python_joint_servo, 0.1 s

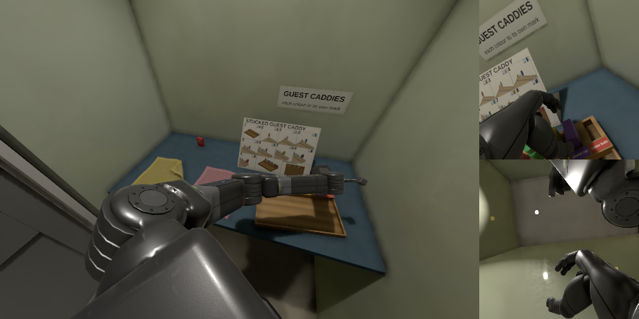R joints -37 12 9 139 13 57 -17, 243 -262 442, 83 -10 55, -52 23 82, 50, tips 15 14 124, 24 79 125, 6 80 125, -10 40 66, -22 39 59. L joints 52 13 -57 60 -3 -70 91, 667 163 98, 31 0 -95, -73 -64 -24, 65, tips 15 -7 124, 24 -86 126, 7 -87 126, -10 -41 64, -22 -39 58. Torso joints 391. Base. Head 48 43. Camera 46 61 689, 49 55 -68, 74 -67 0
right.servo_j([-0.648, 0.216, 0.151, 2.431, 0.225, 0.988, -0.290])
right.gripper.move(0.050)
right.move_thumb(0.015, 0.014, 0.124)
right.move_index(0.024, 0.079, 0.125)
right.move_middle(0.006, 0.080, 0.125)
right.move_ring(-0.010, 0.040, 0.066)
right.move_little(-0.022, 0.039, 0.059)
left.servo_j([0.901, 0.218, -0.999, 1.042, -0.057, -1.220, 1.589])
left.gripper.move(0.065)
left.move_thumb(0.015, -0.007, 0.124)
left.move_index(0.024, -0.086, 0.126)
left.move_middle(0.007, -0.087, 0.126)
left.move_ring(-0.010, -0.041, 0.064)
left.move_little(-0.022, -0.039, 0.058)
torso.move(0.391)
base.move(0.000, 0.000, 0.000)
head.move(0.837, 0.744)

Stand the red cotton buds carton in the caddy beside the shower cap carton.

right.move_index(0.023, 0.079, 0.125)
right.move_little(-0.021, 0.039, 0.059)
left.servo_j([0.884, 0.319, -0.939, 1.236, -0.028, -1.362, 1.573])
left.move_ring(-0.010, -0.041, 0.066)
left.move_little(-0.021, -0.039, 0.059)
